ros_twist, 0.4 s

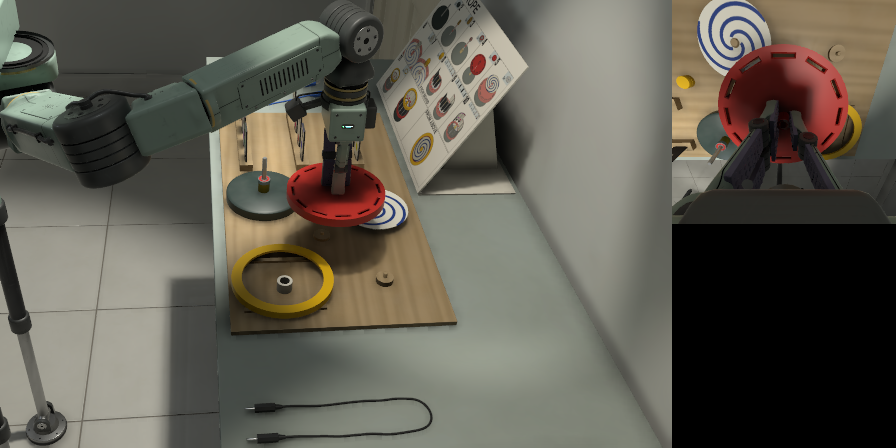R 717 -164 140, 1 -1 -100, 0 -100 1, 12. Base. Camera 509 -1135 826, 17 77 -61, 99 -15 9

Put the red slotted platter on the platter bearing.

twist: {linear: {x: -0.170, y: 0.217, z: 0.000}, angular: {x: 0.00, y: 0.00, z: 0.00}}
gripper: {position: 0.007}
cmd_vel: {linear: {x: 0.000, y: 0.000}, angular: {z: 0.000}}
